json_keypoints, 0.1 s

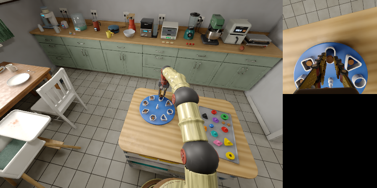R 796 277 88, 0 0 -100, -5 -100 0, 23. Base. Camera 56 222 915, 62 22 -75, 33 -94 0
{"arm": {"points": [795.7, 277.3, 208.1, 796.9, 298.8, 88.1, 794.8, 256.2, 88.0]}, "base": [0.0, 0.0, 0.000]}

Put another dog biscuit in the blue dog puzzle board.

{"arm": {"points": [796.1, 277.7, 207.5, 797.3, 297.8, 87.5, 795.3, 257.9, 87.5]}, "base": [0.2, 0.3, 0.000]}
